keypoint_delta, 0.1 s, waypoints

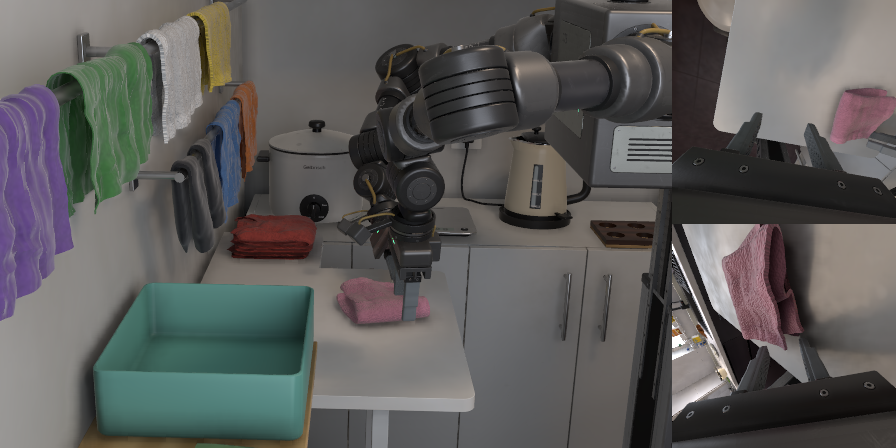R 138 612 1609, 24 70 -67, -24 71 66, 42. L 114 533 1313, -2 98 21, -12 -21 97, 60. Base. Camera 645, 0 30 95, 100 -1 0

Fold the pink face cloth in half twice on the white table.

R507498480500500500500500500 L501500501498500499500500499
